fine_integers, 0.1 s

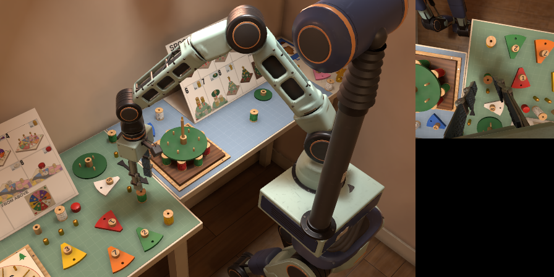R 389 359 101, -2 -2 -100, -43 90 -1, 46. Base. Camera -401 780 1125, 54 -46 -70, -65 -76 0
38916,35857,10137,6902,-30455,196,4618,0,0,0

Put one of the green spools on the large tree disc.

39182,36723,9475,6917,-30538,75,4618,0,1,0
